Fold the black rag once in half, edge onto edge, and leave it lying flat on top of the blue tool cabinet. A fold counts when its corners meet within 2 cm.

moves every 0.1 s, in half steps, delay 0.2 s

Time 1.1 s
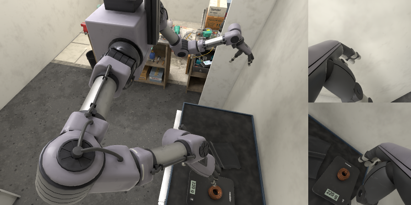C551 R544670305500600500597500475096t515488623i526605624m505606625r484606622l460602603e466574273 L645678480500600500403500525096t515512623i526395624m505394625r484394622l460398603e546659491

hold
L490506501500492500500t500497501i500503501m500504500r500504500l501503501
L472514501500476500500t500493501i499507501m500507500r501507500l501505503
L450526501500460500500t500490501i499510501m500510500r501510500l502507503
L434538502500446500500t500489500i499510500m500511500r501511500l501506503
L426546501500436500500t500489500i499510500m500511500r501511500l501505502
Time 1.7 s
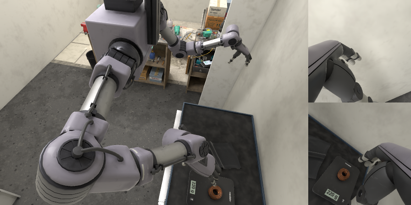C551 R544670305500600500597500475096t515488623i526605624m505606625r484606622l460602603e466574273 L641680481500600500401500514093t515507624i525400626m505399625r484399622l461402605e543661491

L421552502500432500500t500489500i499510500m500511500r501511500l501505502
L421554502500430502500t500489500i499511500m500511500r501511500l502507502
L421558502500428502500t500489500i499510500m500511500r501511500l502509502
L426562501502430502500t500489500i499510500m500511500r501511500l502510501
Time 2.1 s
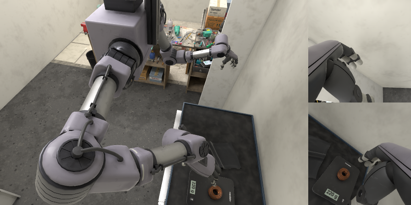C551 R544670305500600500597500475096t515488623i526605624m505606625r484606622l460602603e466574273 L627688481501600499403500474069t515495624i524411626m505411625r485411622l462408608e528670485

L430568501502430502500t500495500i500502500m500501500r500505500l502509500
L436568502502432502500t501482497i499509499m500504499r500504500l502508500
L443566503502436500500t500501500i500503500m500502500l500499500
L456558500502446500500t499500500m500504500l500501500
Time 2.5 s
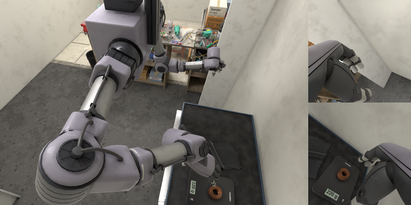C551 R544670305500600500597500475096t515488623i526605624m505606625r484606622l460602603e466574273 L610703481500600499433500425046t515483624i523422626m505422625r487424622l465421609e515676472

L470548501500460502500t499506501i500499500l500502500
L484530500500476502500
L492514501500488500500
hold
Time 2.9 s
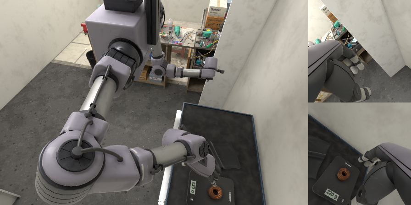C551 R544670305500600500597500475096t515488623i526605624m505606625r484606622l460602603e466574273 L602713481500600500461500408040t515480624i523426626m505425625r487425622l466423609e511677466

hold
hold
B500500498
B499500492
B497500483
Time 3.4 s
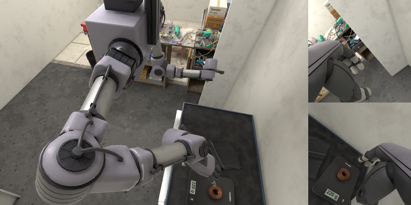C551 R544670305500600500597500475096t515488623i526605624m505606625r484606622l460602603e466574273 L601715482500600500466500406040t515481624i523426625m505425625r487425622l466424609e511677465

B495499474
B494499465
B492499457
B491500449
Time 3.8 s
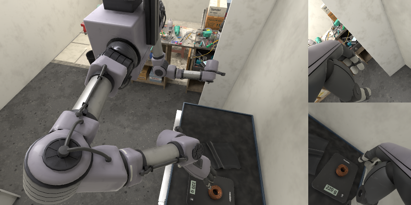C551 R538670303500600500596500471096t515488623i526605624m505606625r484606622l460602603e458574274 L603715476500600500462500407040t515481624i523426625m505425625r487425622l466424609e512677464

B490500443
B489499436
B488499431
B487499426
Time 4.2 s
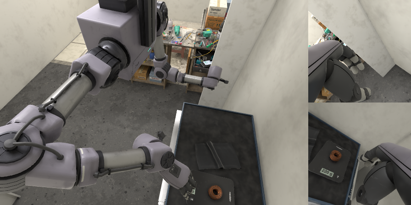C551 R518670295500600500591500458096t515488623i526605624m505606625r484606622l460602603e435574279 L606715458500600500449500414040t515481624i523426625m505425625r487425622l466424609e515677459

B487499423
B486499418
B485500416
B485500414
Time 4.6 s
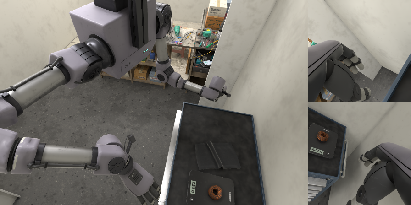C551 R487670290500600500579500439096t515488623i526605624m505606625r484606622l460602603e402574291 L608715430500600500432500426041t515481624i523426625m505425625r487425622l466424609e518677450

B485499416
L502500498500500500500 B486499416
B486499417
B486499418
